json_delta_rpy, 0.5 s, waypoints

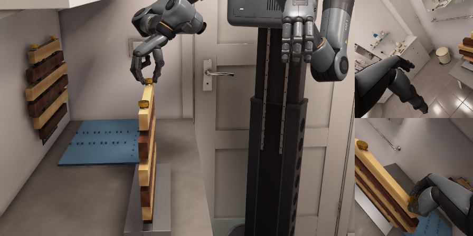R 509 -204 353, 0 1 -100, 75 -66 0, 18, tips 16 29 123, 25 65 125, 6 63 125, -13 41 58. L 509 216 464, 0 0 -100, -94 -33 0, 96, tips 17 13 122, 29 -106 123, 6 -107 125, -18 -107 121. Camera 1424 490 627, -79 -51 -33, -54 84 -2

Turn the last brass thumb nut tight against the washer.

{"right": {"position": {"x": -0.5, "y": -0.1, "z": 0.7}, "rotation": {"roll": -0.2, "pitch": 0.1, "yaw": 22.5}, "grip": 0.26, "thumb": {"thumb_x": -0.1, "thumb_y": -3.9, "thumb_z": 0.2}, "index": {"index_x": 0.1, "index_y": 4.0, "index_z": 0.0}, "middle": {"middle_x": 0.0, "middle_y": 2.5, "middle_z": 0.0}, "ring": {"ring_x": 0.1, "ring_y": -0.5, "ring_z": 1.9}}, "left": {"position": {"x": -0.4, "y": -0.5, "z": 0.1}}}
